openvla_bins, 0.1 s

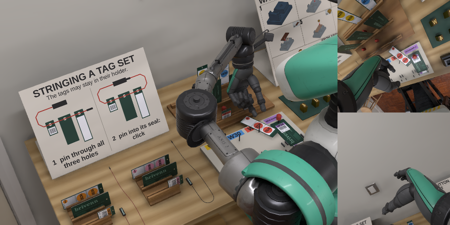R 230 -365 1338, -89 14 43, 8 -88 47, 96, tips 15 -12 123, 21 106 124, 4 106 125, -13 107 122, -28 104 102. L 256 -9 1482, 44 89 -12, 36 -30 -88, 18, tips 15 -25 126, 15 -72 127, 6 -44 74, -10 -40 66, -22 -39 60. Camera 1995, -7 -72 -69

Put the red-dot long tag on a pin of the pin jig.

128 128 128 128 128 128 255 128 128 128 128 128 128 128 128 128 128 128 128 128 128 128 128 128 128 128 128 128 173 128 135 126 128 122 126 128 128 128 128 128 128 128 128 128
